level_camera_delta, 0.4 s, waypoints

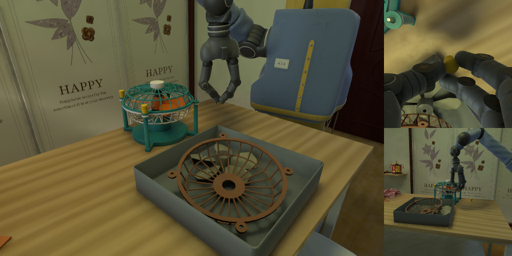R 89 226 712, 9 99 8, 98 -10 19, 0, tips 0 -13 176, 15 17 178, -15 0 174. Base. Camera 384, 0 43 90, 100 1 0

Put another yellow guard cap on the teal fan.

R445466526502428499500t500514493i500480492m500496498 B500500500
